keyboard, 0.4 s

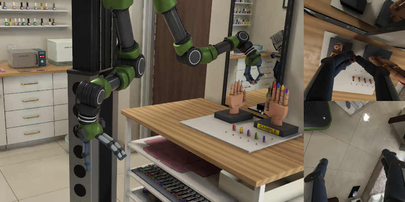R -140 534 1144, 46 87 -19, 80 -50 -33, 126, tips 0 -75 146, 12 74 147, -12 74 147. L 571 406 1955, 17 98 6, 74 -9 -67, 4, tips 0 10 144, 12 -9 146, -12 -13 146. Base. Camera 637, 1 27 96, 100 -4 0

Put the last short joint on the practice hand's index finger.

L> a42 r24 w19 i2 e14 j1 x4
